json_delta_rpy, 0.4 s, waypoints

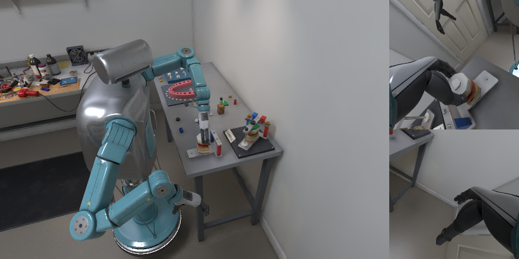R 318 -395 112, -9 0 -100, 100 0 -9, 96, tips 15 -12 123, 21 106 124, 4 106 125. L 404 26 113, 0 0 -100, -10 100 0, 56, tips 16 -11 124, 24 -82 125, 6 -82 125. Base. Camera 341 -912 963, 2 76 -65, 100 -5 -4

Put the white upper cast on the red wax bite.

{"right": {"position": {"x": 0.0, "y": 0.3, "z": 0.0}}, "left": {"position": {"x": -0.1, "y": -1.2, "z": -3.7}, "rotation": {"roll": 0.8, "pitch": 0.8, "yaw": -0.5}, "grip": 0.43, "thumb": {"thumb_x": 0.0, "thumb_y": -20.0, "thumb_z": -3.0}, "index": {"index_x": -0.5, "index_y": 8.9, "index_z": -0.7}, "middle": {"middle_x": 0.0, "middle_y": 9.0, "middle_z": -2.0}}, "base": {"forward": -0.1, "left": -0.1, "turn_left": 0.0}}
